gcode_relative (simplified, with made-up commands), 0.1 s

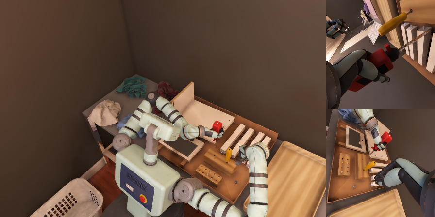R 402 -343 300, 0 0 -100, 70 71 0, 0, tips 10 34 104, 17 41 105, 4 42 105. L 539 -137 254, 96 -2 -29, 2 100 -1, 17, tips 10 -16 107, 19 -51 100, 4 -41 98. Base. Camera -337 -603 1373, 50 52 -69, 65 -75 -9

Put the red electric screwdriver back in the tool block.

T2 G91 G1 X-4.5 Y-1.7 Z-6.5 A-0.3 B0.4 C-0.1 S1.8
